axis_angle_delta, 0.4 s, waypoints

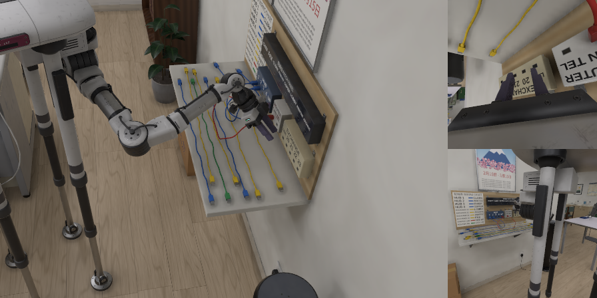R 689 -508 939, 39 -59 -71, 84 54 1, 35. Base. Camera -211 -1331 1988, 47 55 -69, 81 -58 8

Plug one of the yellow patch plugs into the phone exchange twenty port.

position: -3.0 -7.0 -2.9; rotation: 0.01 0.00 -1.00 17.7
base: 0.0 0.0 0.0
